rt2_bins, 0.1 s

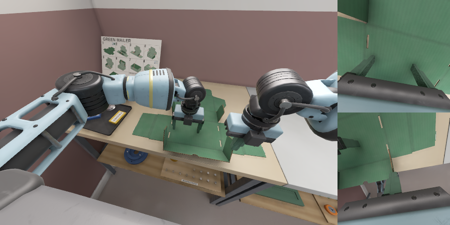R 424 -155 99, -1 0 -100, 0 -100 0, 0. L 528 4 15, 1 0 -100, 2 -100 0, 100. Base. Head 12 45. Camera 201 17 433, 69 15 -70, 21 -98 0

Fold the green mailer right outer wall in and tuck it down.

0 137 128 128 128 128 128 255 128 128 128 128 128 128 24 128 128 128 128 128
